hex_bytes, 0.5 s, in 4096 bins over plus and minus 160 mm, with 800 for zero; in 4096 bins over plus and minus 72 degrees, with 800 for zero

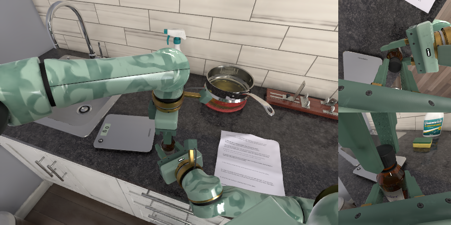R -11 475 312, -44 34 83, 89 0 46, 40. L -3 399 295, -1 100 0, -9 0 -100, 25. Camera 578, 0 72 69, 100 0 0

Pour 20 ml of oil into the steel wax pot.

800800800800800800BA68018027F77FD8011BFFFF
